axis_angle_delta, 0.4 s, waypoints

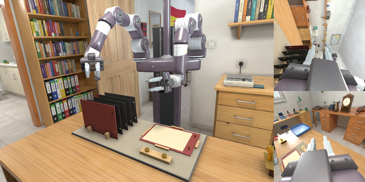R 631 -297 315, 89 37 -26, 39 -92 5, 28. L 531 -86 233, 77 -63 8, -19 -12 97, 30. Base. Camera 1210 -30 415, -94 -16 -29, -15 99 -6

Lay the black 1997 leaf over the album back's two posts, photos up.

right position: -12.7 -6.8 -8.6; rotation: -0.28 0.32 0.91 37.3
left position: -6.0 -1.9 1.6; rotation: -0.81 -0.21 -0.55 21.1
base: 0.0 0.0 0.0
